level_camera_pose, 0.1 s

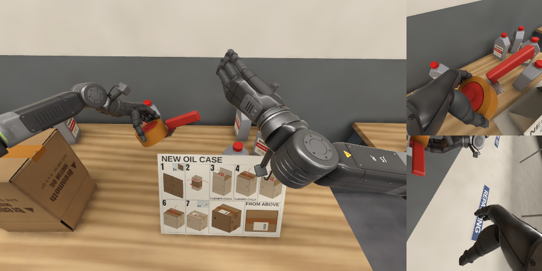R 104 195 395, 29 -8 95, -93 -26 26, 96, tips 15 -12 123, 21 105 124, 4 107 125, -13 106 122, -28 105 102. L -187 449 503, 44 87 -21, -24 -11 -96, 96, tips 15 9 123, 22 -106 123, 3 -107 125, -13 -104 122, -28 -101 104. Base. Head 0 43. Camera 1482, 0 69 72, 100 0 0
R526549349529492595407474526096t500500500i500500500m500500500r500500500l500500500 L453612376544587479476489404096t500500500i500500500m500500500r500500500l500500500 B500500500 E500500

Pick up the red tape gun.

R517550349529492595407475526096i500501500l500501499 L457598373555578470464490407086t499458500i496525504m502522500r503512502 E499500
